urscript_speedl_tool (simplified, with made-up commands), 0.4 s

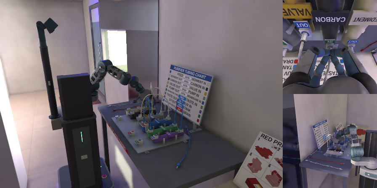R 80 619 1587, 54 80 25, 22 -43 88, 7, tips 0 -11 156, 11 0 157, 0 15 158, -15 0 158. Base. Camera 728, -1 32 95, 100 2 0

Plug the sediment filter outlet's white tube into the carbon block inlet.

speedl(in_tool([0.006, -0.003, 0.016, 0.00, 0.00, 0.00]), a=5)
rq_move(255)
set_thumb([0.000, 0.000, 0.000])
set_index([0.000, 0.000, 0.000])
set_middle([0.000, 0.000, 0.000])
set_ring([0.000, 0.000, 0.000])
set_base([0.000, 0.000, 0.000])
